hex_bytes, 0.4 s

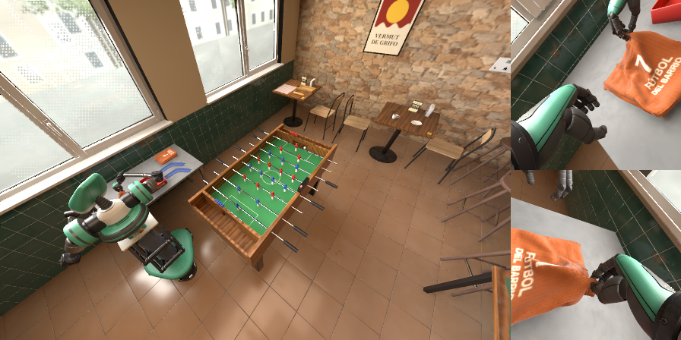R -1427 1334 990, -4 100 -1, -98 -4 -20, 0, tips 15 47 121, 23 61 127, 2 58 126, -12 50 122, -28 52 109. L -1524 1317 734, 0 100 1, 42 1 -91, 41, tips 15 -19 124, 21 -75 125, 4 -75 125, -13 -75 122, -27 -77 109. Base. Camera 1436, -4 74 67, 100 6 0

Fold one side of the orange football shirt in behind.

6E48FF9D385E81F609FFF800800800800800800800800800800800800800800800800800800800800800935800800800800800800800800800800800800800800800800800800
